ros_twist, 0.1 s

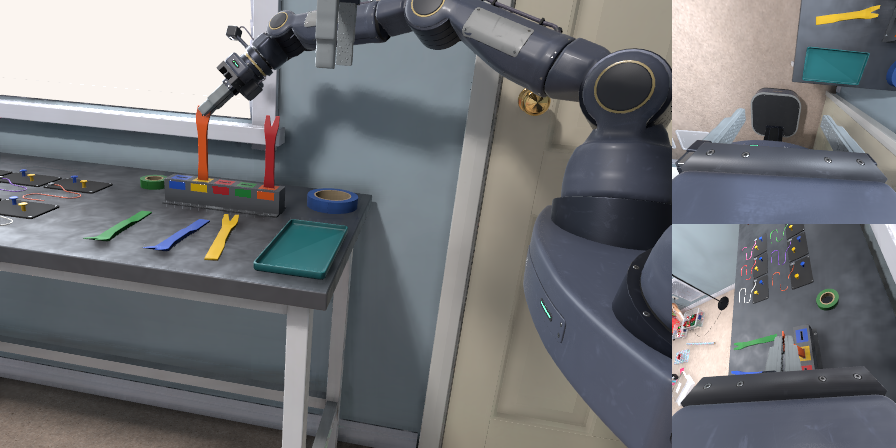R 773 -421 198, 67 27 -69, 0 -93 -37, 3. L 443 -48 328, 0 0 -100, 0 -100 0, 110. Camera 325 588 344, 15 -93 -33, -98 -18 7

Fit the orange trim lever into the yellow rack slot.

right_twist: {linear: {x: -0.001, y: 0.000, z: -0.015}, angular: {x: 0.00, y: 0.00, z: 0.00}}
right_gripper: {position: 0.038}
left_twist: {linear: {x: 0.000, y: 0.000, z: 0.000}, angular: {x: 0.00, y: 0.00, z: 0.00}}
left_gripper: {position: 0.110}
